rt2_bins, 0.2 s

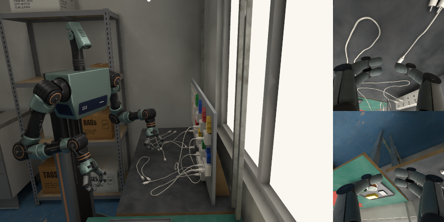R 333 -262 93, 38 0 -93, 0 100 0, 22, tips 0 -20 130, 12 19 130, -12 19 131. L 357 258 74, 22 -15 -96, 57 82 0, 22, tips 0 20 129, 12 -19 130, -12 -19 130. Base. Camera 1075 -1014 740, -42 86 -27, 90 43 -3

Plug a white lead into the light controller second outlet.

0 128 128 128 128 128 128 210 128 128 128 128 128 128 128 128 128 154 135 115 128 129 88 209 128 128 128 128 128 128 128 128 128 128 128 128
